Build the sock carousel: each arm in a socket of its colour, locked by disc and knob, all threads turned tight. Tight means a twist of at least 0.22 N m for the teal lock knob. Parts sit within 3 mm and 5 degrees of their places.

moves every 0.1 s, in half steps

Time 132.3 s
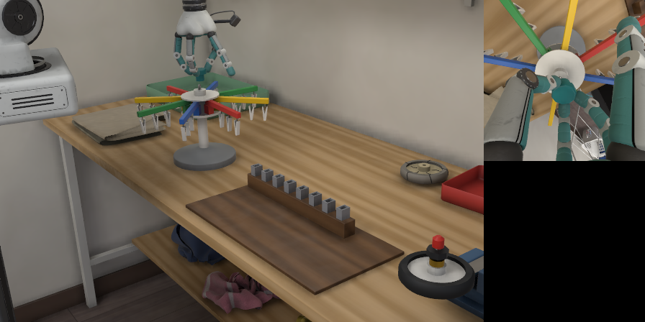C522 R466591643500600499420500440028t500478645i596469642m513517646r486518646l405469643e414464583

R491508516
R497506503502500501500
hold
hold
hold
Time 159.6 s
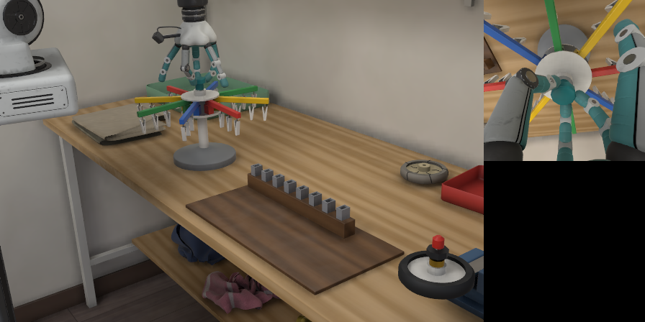C522 R466598645500600500557500582028t500478645i592470643m513517646r488520646l403468642e416467587

R499498496500604500500i496502502
R499496496500604500500
R499496496500604500500
R499498496500604500500
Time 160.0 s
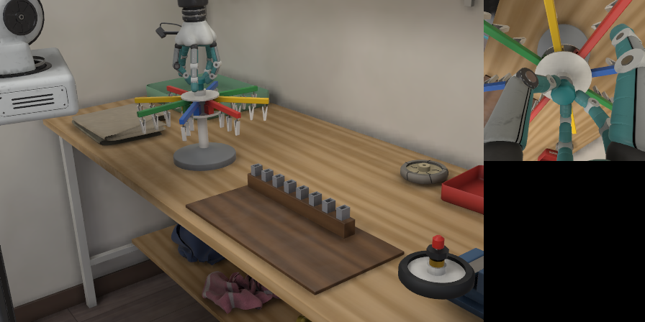C522 R466598645500600500598500518028t500478645i589471645m513517646r488520646l404469642e417467587

R499496496500604500500
R498496493500604500500
R498498493500604500500
R497498495502604501500m484483487
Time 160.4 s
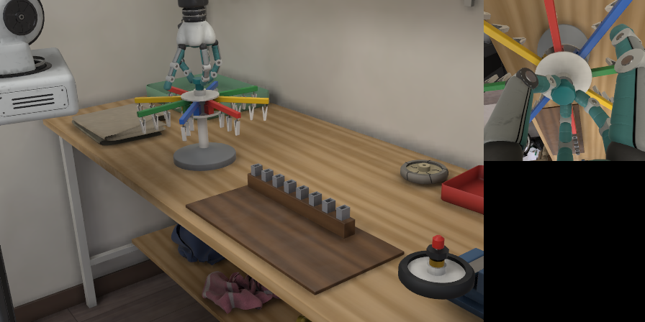C522 R466598645500600500582500443028t500478645i589471645m514516646r489520646l404469642e417467587

R497496495502604501500
R497496495500604500500
R497498495499604502500
R497498495499604502500
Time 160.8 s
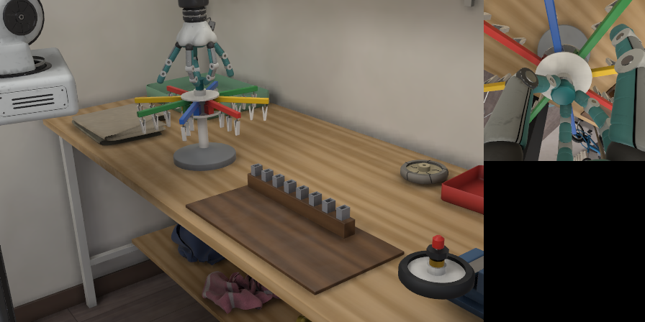C522 R466598644500600500518500402028t500478646i589471645m513517646r488520646l404469642e417467586

R497496495500602500500
R497496497500602500500
R497498497500584500500
R497496497500544500500
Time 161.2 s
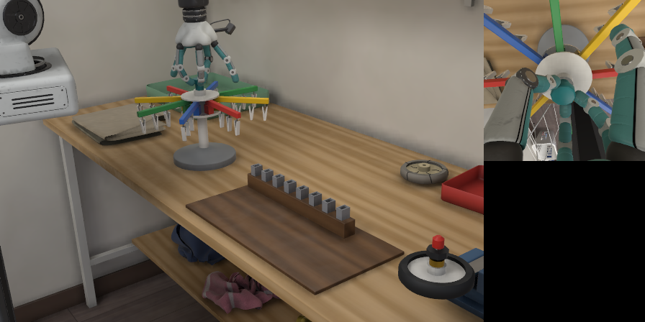C522 R466598644500600500454500411028t500477646i589471645m513517646r488519646l404469642e417467587

hold
Rt500519489m486485489r510484490
Rt500522488m485484488r512482489
Rt500512494m491491494r507490494
R497498497500496500500t500501500m499499500r501499500
R497498497500494500500t500499500m500501500r500501500
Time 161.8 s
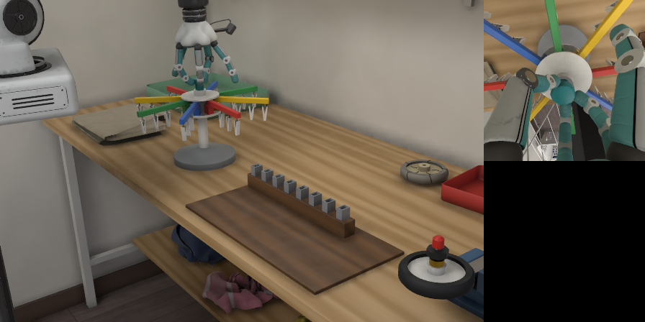C522 R466598644500600500453500412029t500476646i589471645m513517646r488520646l404469642e417467586

R499498497500490500500m500501500r500501500
R498498499502482501500t500500499m500501499r500501499
R499498497502466501500t500500499m500501499r499501499
R499498497500444500500t500497499m502502499r498503499
